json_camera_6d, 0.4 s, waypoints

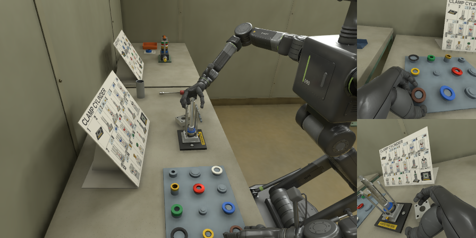R 74 -63 1110, 6 90 -44, -100 2 -8, 60, tips 15 9 124, 24 84 125, 6 84 125, -10 40 66, -22 39 59. L 162 311 636, -20 29 94, 96 -13 24, 31, tips 15 -15 124, 15 -78 125, 6 -44 74, -10 -40 66, -22 -39 59. Base. Camera 614, 2 -85 -53
{"right": {"position": [0.074, -0.063, 1.110], "rotation": [0.065, -0.438, -0.896, -0.996, 0.023, -0.084], "gripper": 0.060, "thumb": [0.015, 0.009, 0.124], "index": [0.024, 0.084, 0.125], "middle": [0.006, 0.084, 0.125], "ring": [-0.010, 0.040, 0.066], "little": [-0.022, 0.039, 0.059]}, "left": {"position": [0.162, 0.311, 0.636], "rotation": [-0.191, -0.948, 0.255, 0.961, -0.129, 0.243], "gripper": 0.031, "thumb": [0.015, -0.015, 0.124], "index": [0.015, -0.078, 0.125], "middle": [0.006, -0.044, 0.074], "ring": [-0.010, -0.040, 0.066], "little": [-0.022, -0.039, 0.059]}, "base": [0.000, 0.000, 0.000]}

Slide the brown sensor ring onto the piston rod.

{"right": {"position": [0.073, -0.063, 1.111], "rotation": [0.064, -0.439, -0.896, -0.996, 0.024, -0.083], "gripper": 0.060, "thumb": [0.015, 0.009, 0.124], "index": [0.024, 0.083, 0.125], "middle": [0.006, 0.083, 0.125], "ring": [-0.010, 0.040, 0.064], "little": [-0.021, 0.039, 0.059]}, "left": {"position": [0.162, 0.311, 0.636], "rotation": [-0.197, -0.947, 0.252, 0.958, -0.132, 0.253], "gripper": 0.020, "thumb": [0.015, -0.022, 0.124], "index": [0.015, -0.070, 0.125], "middle": [0.006, -0.043, 0.074], "ring": [-0.010, -0.040, 0.066], "little": [-0.022, -0.039, 0.059]}, "base": [0.000, 0.000, 0.000]}
